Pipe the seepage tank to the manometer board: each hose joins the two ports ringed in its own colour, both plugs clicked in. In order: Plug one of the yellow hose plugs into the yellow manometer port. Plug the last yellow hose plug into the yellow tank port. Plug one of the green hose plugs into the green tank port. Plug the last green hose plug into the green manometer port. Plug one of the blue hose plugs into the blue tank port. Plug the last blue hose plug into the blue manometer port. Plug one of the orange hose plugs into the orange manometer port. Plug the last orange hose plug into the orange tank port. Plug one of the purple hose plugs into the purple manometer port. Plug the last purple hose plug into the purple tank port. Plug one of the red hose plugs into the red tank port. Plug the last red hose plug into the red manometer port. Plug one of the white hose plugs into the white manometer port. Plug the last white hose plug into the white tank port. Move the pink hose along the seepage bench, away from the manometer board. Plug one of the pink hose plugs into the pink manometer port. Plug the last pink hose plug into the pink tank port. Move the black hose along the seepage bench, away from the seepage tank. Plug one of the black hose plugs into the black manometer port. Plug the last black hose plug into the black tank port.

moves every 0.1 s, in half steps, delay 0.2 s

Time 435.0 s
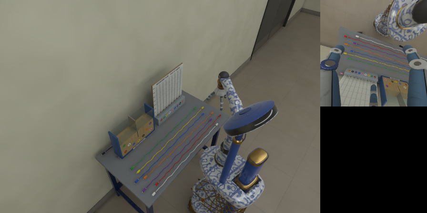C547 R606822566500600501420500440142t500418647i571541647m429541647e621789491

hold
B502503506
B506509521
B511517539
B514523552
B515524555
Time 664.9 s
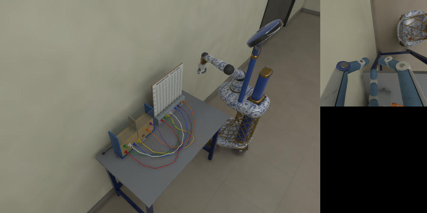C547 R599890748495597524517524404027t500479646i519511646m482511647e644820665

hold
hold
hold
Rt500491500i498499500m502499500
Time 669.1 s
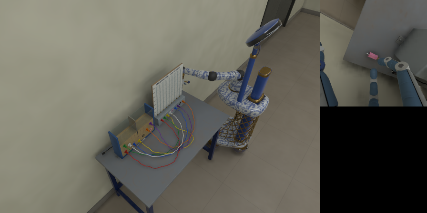C547 R541925717491599489434486426085t500387626i517510646m484510647e615852681

R481552487
R487550490
R495540494e494528499
R497530497e499522496
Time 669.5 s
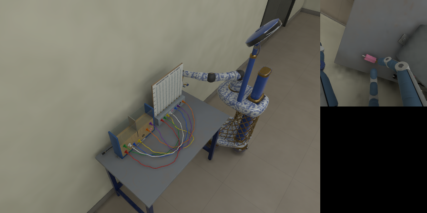C547 R537935714491599489434486426085t500387626i517510646m484510647e613859682

R500516500
R500506500
Ri500499501m499500501
Rm498499501
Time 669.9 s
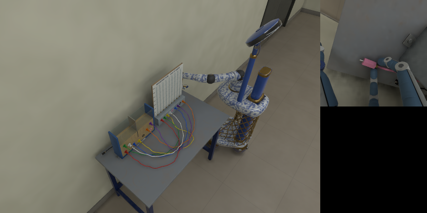C547 R537939714490599489434486426085t500387626i517510646m484510646e613861682

Ri491494501m508494501
Ri483489494m517489494
Ri484491493m517491493
Ri493496497m507496497
Ri495499498m505499498
R503506503
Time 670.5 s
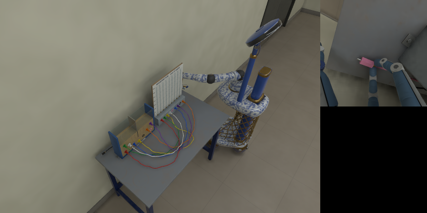C547 R537939714490599489435486426073t500387626i510503646m490503646e613861682

Ri496499499m504499499
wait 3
R503496503
R505486506
R505476506i493497498m506498498
R505472506i490496496m509496496
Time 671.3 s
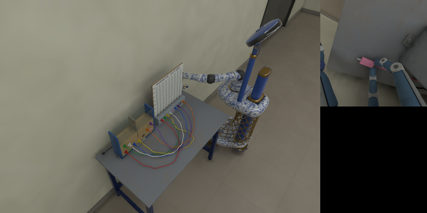C547 R537938714491599489434486426074t500387626i510504646m490503646e613861682

hold
R501494502
hold
hold
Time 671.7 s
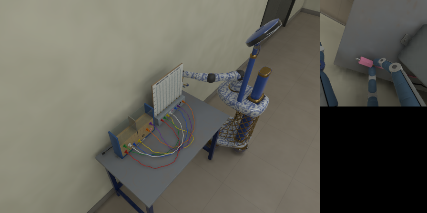C547 R538934715491599489434486426073t500387626i509501646m490501646e613859682

hold
Re502484506
Re502470514
Re502462522
R501494502500498500500e505464519
